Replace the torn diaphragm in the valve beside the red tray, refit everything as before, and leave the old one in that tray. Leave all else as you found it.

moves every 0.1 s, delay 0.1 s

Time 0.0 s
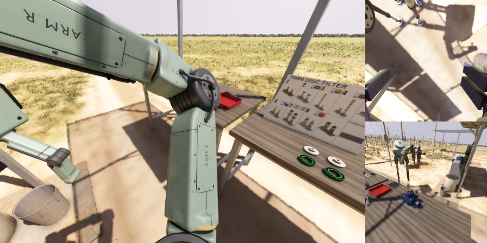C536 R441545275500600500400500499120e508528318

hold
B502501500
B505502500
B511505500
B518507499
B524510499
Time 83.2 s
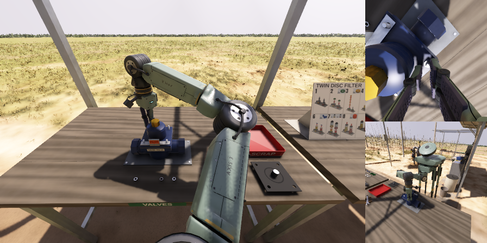C536 R462582359503600498430503571015e535549322

R492497492
R509495509
R521496521
R524501524
R518505519e507497495
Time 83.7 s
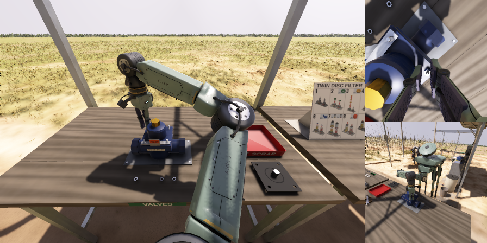C536 R463580361503600497429504570015e537550322

R504507504e504489493
R490507489e500489495
R479505478
R473504473
R479500479
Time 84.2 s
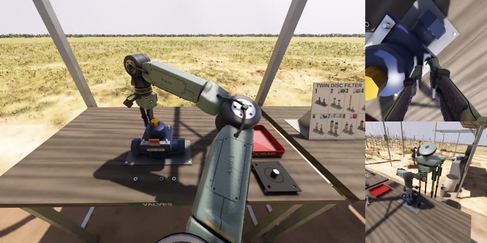C536 R462582360503600498430503571014e536545320

R492497491
R506496508
R514497517
R511500514
R505500506
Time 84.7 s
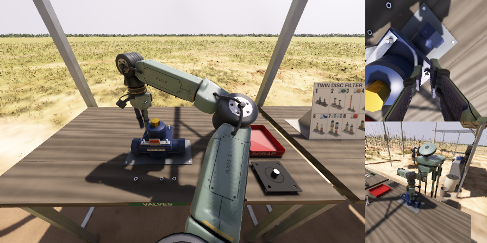C536 R462580360503600497429504570015e536545320

hold
hold
R510501508
R517503514
R509507506
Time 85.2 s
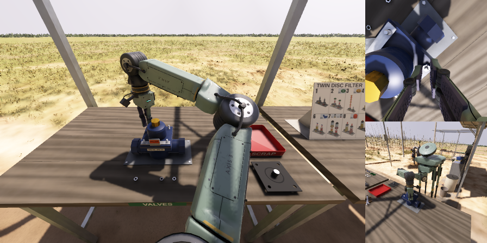C536 R463580361503600497429504570015e536545320

R492508491
R479505479
R475504473
R480500479
R493497492
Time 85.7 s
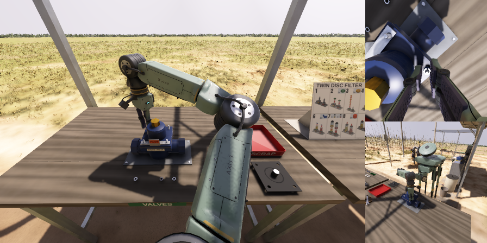C536 R459581357503600498429503571014e535545320

R509495509
R521496521
R523501524
R518506519
R504508504
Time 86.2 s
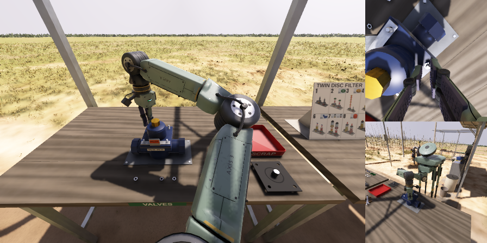C536 R465580363503600497429504570015e537546320

R490507489
R478505478
R473504473
R480501480
R493497492
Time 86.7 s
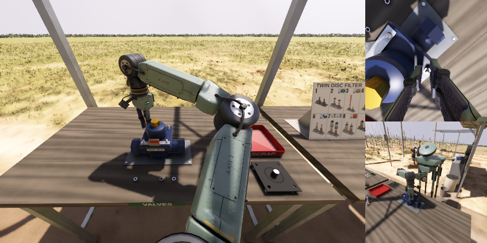C536 R459581357503600498429503571015e535545320

R510495509
R521495521
R523501524
R518506519
R504508504
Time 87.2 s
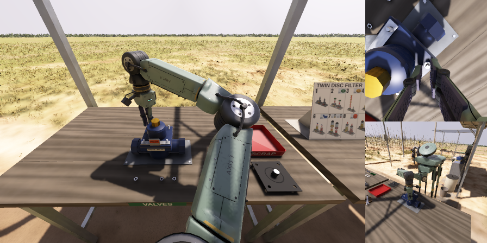C536 R464580362503600497429504570015e537546320

R490507489
R478506477
R474504473
R480501479
R492497491
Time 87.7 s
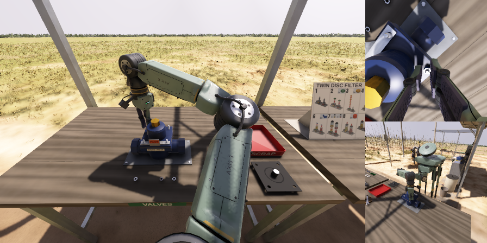C536 R459581357503600498429503571014e535545320

R509496509
R521496521
R524501524
R518505518
R504508503
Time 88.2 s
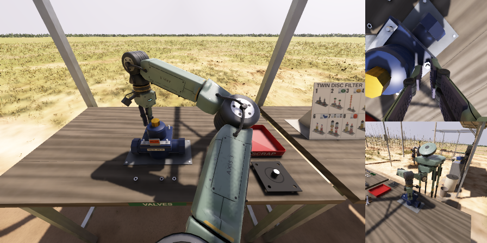C536 R466580363503600497429504570015e537546320

R489507489
R478506478
R473504473
R480501480
R492497492
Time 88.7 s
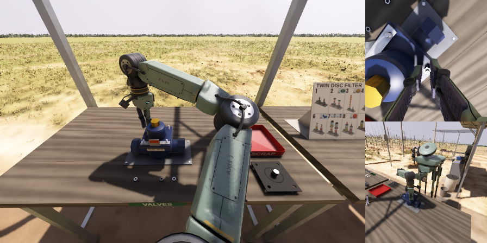C536 R459581357503600497429504571014e535545320

R510495509
R521495521
R523501524
R518506519
R504508504
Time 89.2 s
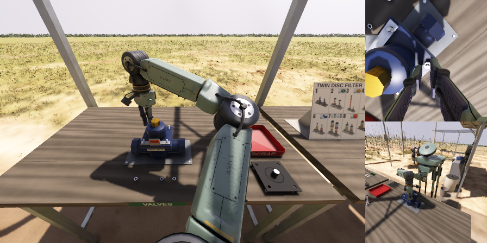C536 R465580363503600497429504570015e537547320

R490507489
R478506478
R474504474
R481500481
R493497492
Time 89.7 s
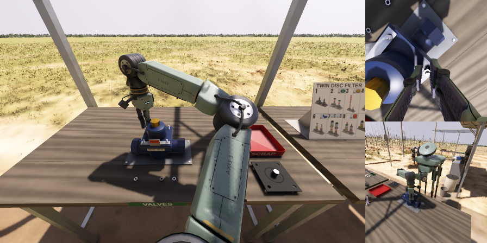C536 R460581358503600498429504571015e535546321

R507496508
R514497517
R512499515
hold
hold
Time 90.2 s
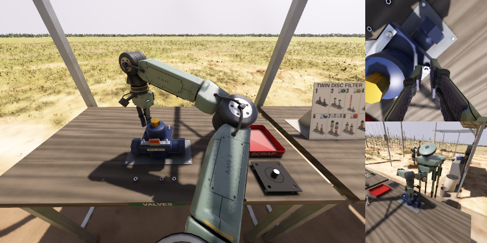C536 R462580360503600497429504570015e535546320

hold
hold
R500500500501513499504
R500500500501527499500
R500500500501538499500
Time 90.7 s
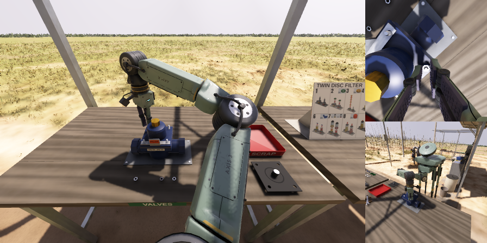C536 R462580360503600497438504578016e535544320

R500501500501539499500e501485492
R500505500501529499500
R500508500501516500500
R500507500500506500500
hold
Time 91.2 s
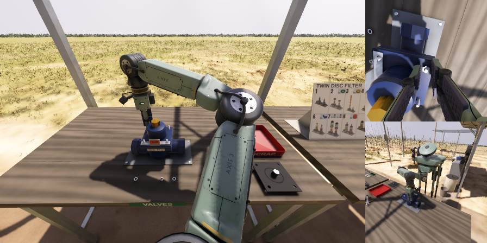C536 R462582360503600497482503598019e536541317

R500501499500500500500
R500500500
R500500500500500500489
hold
hold
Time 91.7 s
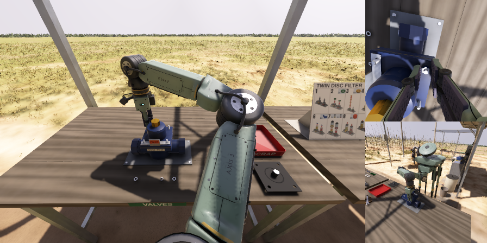C536 R462582360503600497482504598016e536541317

hold
hold
hold
R500500500500496500500
R500499500499478501500
R500499500499458501500
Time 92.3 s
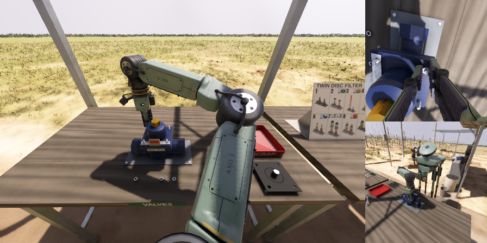C536 R462582360503600497477504597012e536542318

R500499500498447502500
R500498500498444501500
R500499500498443502500
R500500500498443502500e499504502
R500500501498443502500
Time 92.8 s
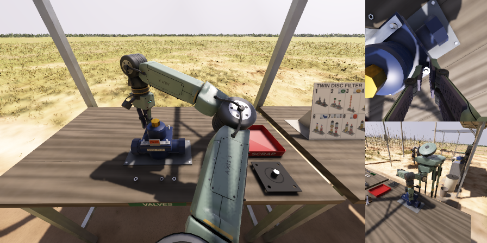C536 R462582360503600497408504539012e536549322

R500499500499448501500e500498499
R500501500499465501500
hold
R500500500
hold
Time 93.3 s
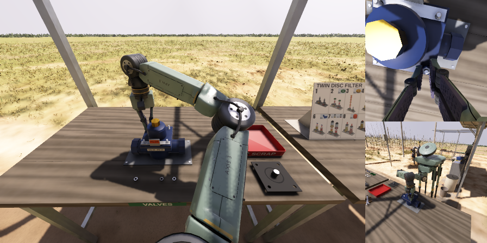C536 R462582360503600497402502480012e536549322

R500498500
R498490499501501500500
R495481496501503501500
R483482486502508501500
R471491476502513501500
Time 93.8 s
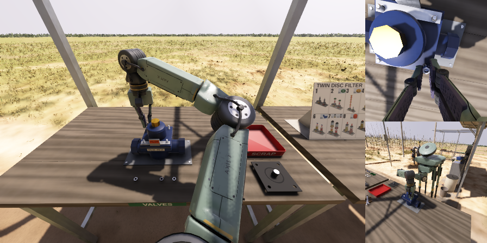C536 R459576358502600498401501485012e534546321

R458503463501517500500e483486500
R455512456501520501500e482486500
R463520449501521501500e490489498
R480525450500520502500e501503501
R504530452500520502500e518515501
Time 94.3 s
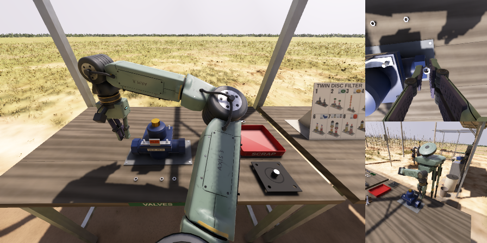C536 R441583336501600501402501518012e528540321

R524533455499520501500
R543535460499522501500
R551535467499522501500
R550535474499520500500
R544536479499518500500
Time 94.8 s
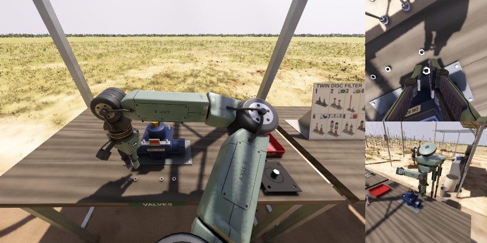C536 R460600317500600501415499552012e550547312

R527531488499512500500
R513527495499507499500
R504515499
R501506500500501500500
hold
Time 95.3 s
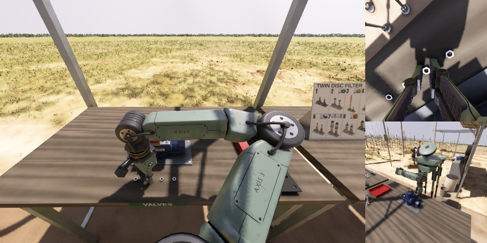C536 R468611314501600500422501562012e558551308

hold
R500500500500500500510
R500500500500500500507
hold
hold
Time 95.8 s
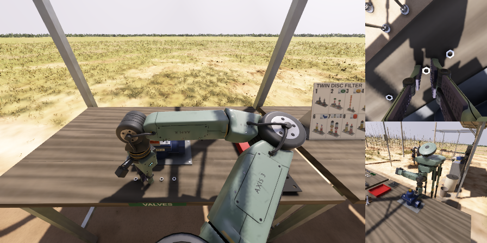C536 R468611314500600500422500563019e558551308

R500499500
R499490501500501500500
R496479502500504500500
R487467508500510500500e485489507
R477461514500515500500e474489515
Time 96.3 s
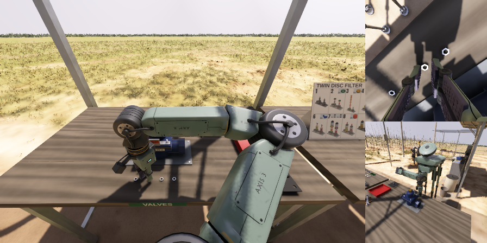C536 R466603315500600500426500567019e556548309

R467458522500519500500e463487521
R462459526500521500500e457487522
R463458528500522500500e457481516
R470460528500521500500e464477507
R486462524501518500500e478482501
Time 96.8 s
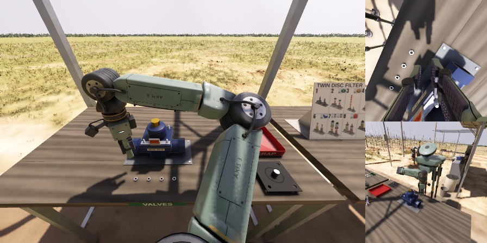C536 R449582328500600499454501589019e536540317

R504466520501516500500e493496501
R527471514501516500500e514500493
R543476509500518500500e531498483
R552485504500519500500
R551494501500518500500
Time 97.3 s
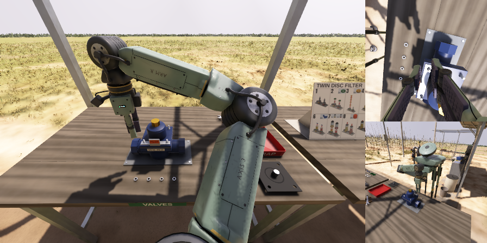C536 R462568334500600500484500599019e544538311

R537506499500514500500
R523513499500510499500
R510512500500505499500
hold
R500501500
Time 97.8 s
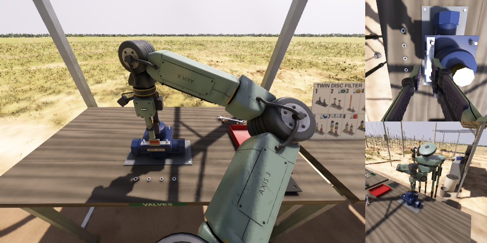C536 R474572334500600500499500600019e554540305

hold
R500500500500500500492
hold
hold
hold
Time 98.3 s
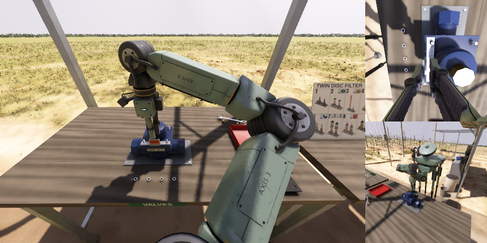C536 R474572334500600500499500600011e554540305

R500501500
R500508499
R500515499
R501518499
R500517500
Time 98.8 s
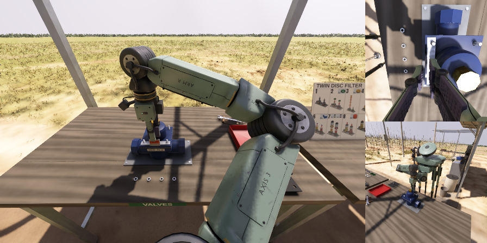C536 R474575334500600500499500600011e555542305

R500510500
R500504500
hold
hold
R500500500500500500489
hold
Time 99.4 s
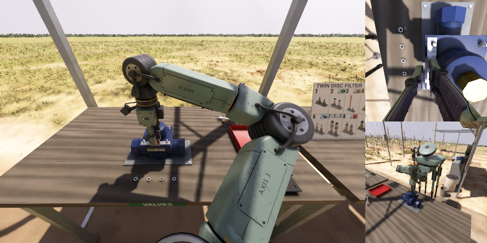C536 R474579334500600500499500600010e556544306

hold
hold
hold
hold
R500494500
R500484500
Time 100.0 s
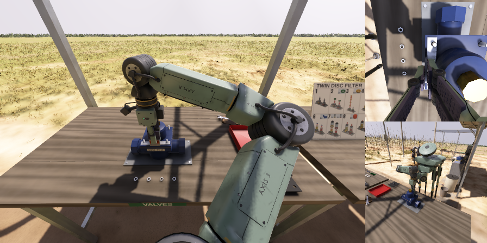C536 R474579334500600500499500600004e556544306

R496479496
R489481488
R477492478
R464506469
R455520468e471500521
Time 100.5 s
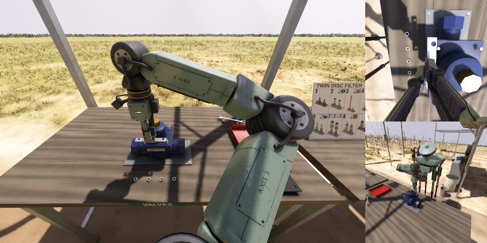C536 R469572329500600500499500600004e552538306

R448530471e462509531
R444538480e453522540
R442542488e449521537
R447544496
R454545501
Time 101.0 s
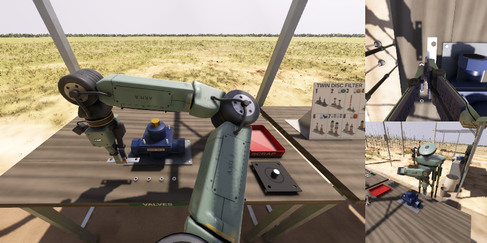C536 R440589317501600500499500600004e526544323

R467541503
R482535503
R494522502
R500510501
hold
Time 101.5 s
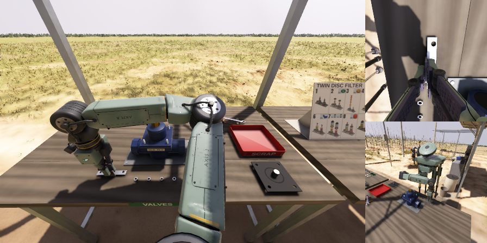C536 R429606317500600500499500600004e518549327

hold
R500500501
hold
R500500500500500500540
R500500500500501500540
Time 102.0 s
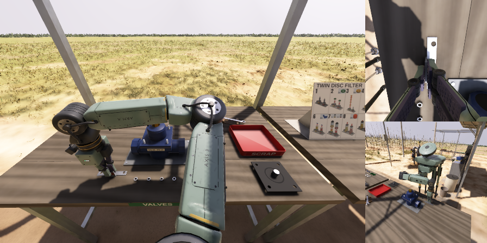C536 R429606318500600500499500600004e519549327

R500500500500501500540
R500500500500500500540
R500499500500499500540
R500490500500499500540
R501480502500500500540
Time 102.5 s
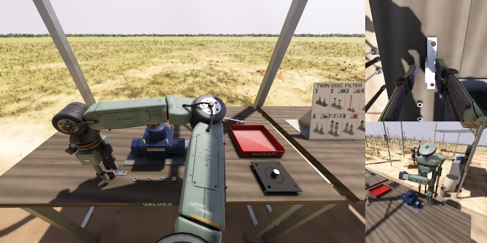C536 R429605317500600500499500600043e519548327

R506470509500501500540
R512465519500500500540
R520462530500500500536
R527461538
R535461541
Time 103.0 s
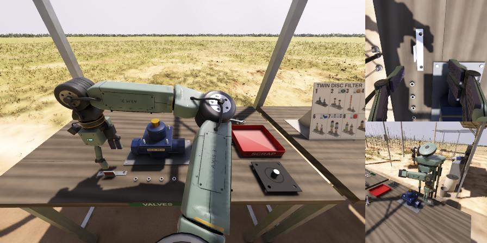C536 R436587329500600500500500600088e525544323

R540463540
R545466535
R550467529
R552470522
R552472517
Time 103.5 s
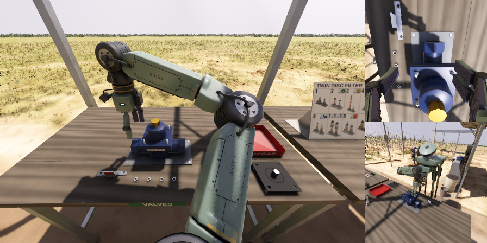C536 R460569345499600500500500600097e539542317

R543479512
R532485508
R516493503
R506498501
hold
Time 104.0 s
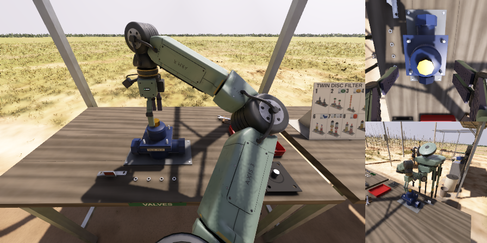C536 R474562349499600500499500600097e546541312

hold
R499508500
R499517500
R500526500
R500530500
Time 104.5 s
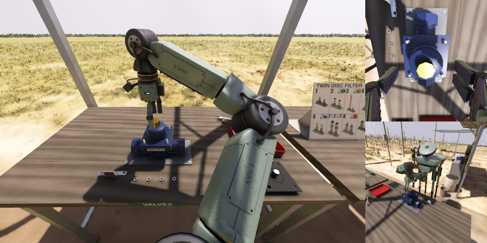C536 R474569349500600500499500600097e548544312

R500531500
R499531500e508502495
R500528500e507499494
R501520499
R500511500
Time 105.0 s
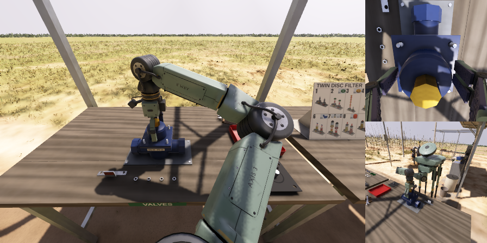C536 R474583349500600500499500600097e552547311

R500504500500500500500
hold
hold
R500500500500500500463
hold
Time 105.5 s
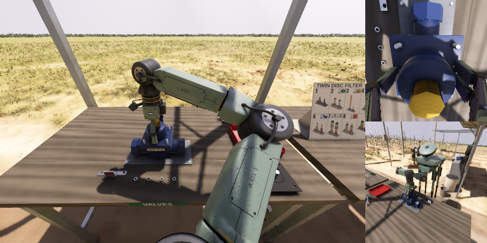C536 R474584349500600500499500600096e552548311

hold
hold
hold
hold
R500498501
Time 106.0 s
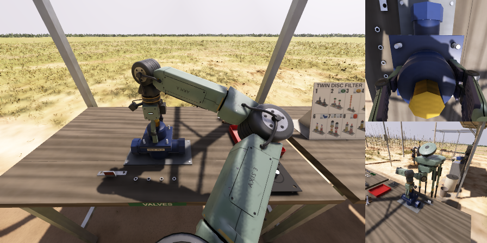C536 R474584349500600500499500600077e552548311

R500490501
R500480500
R500471499
R499464499
R499463500
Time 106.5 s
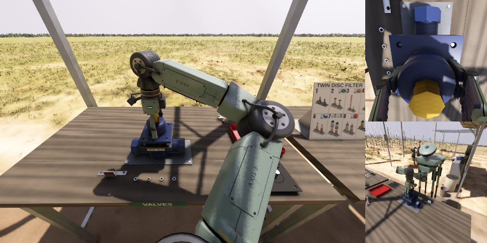C536 R474575349500600500500500600077e550544311

R499465503
R497469512
R493475525
R488487537
R486497546
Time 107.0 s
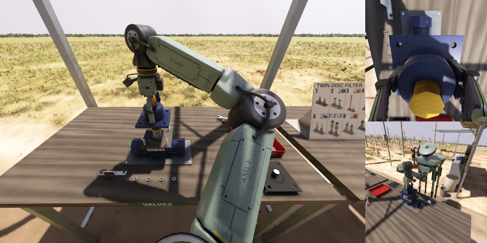C536 R471562358500600500499500600077e540538314

R485509548
R486517545
R487525542
R489531538
R491537532
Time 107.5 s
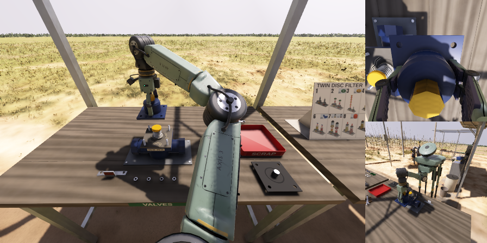C536 R465571378500600499499501600077e528542321

R492540526
R493545521
R495546516
R497545510
R498540505
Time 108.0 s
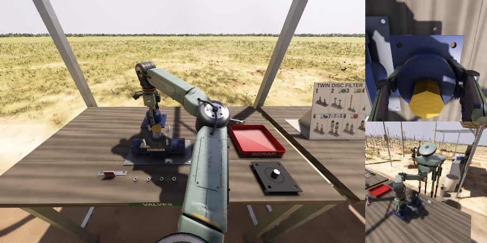C536 R461595390500600500500500600077e523553328

R499532501
R500523500
R500510499
hold
hold
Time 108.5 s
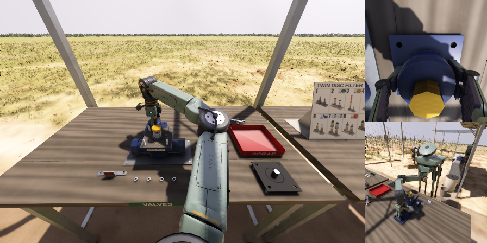C536 R461609391500600500499500600077e525561329

hold
R500501500500500500510
hold
hold
hold
R501499500
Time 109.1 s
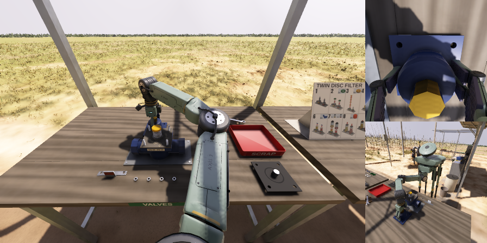C536 R461609391500600500499500600087e525561330

R501490500
R500481500
R499474500
R500472499
R500470500
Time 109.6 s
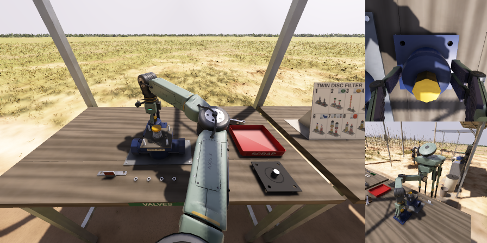C536 R461601391500600500500500600087e524557329

R500471499
R500469498
R502466494
R507462479
R512462462
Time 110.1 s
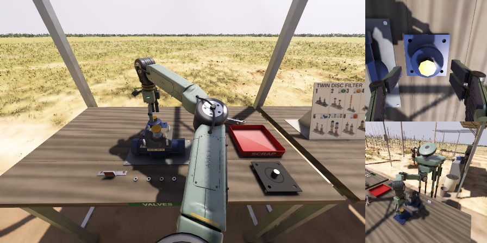C536 R461584389500600500499500600087e522549326

R517465447
R518471440
R519477437
R519484438
R516493449
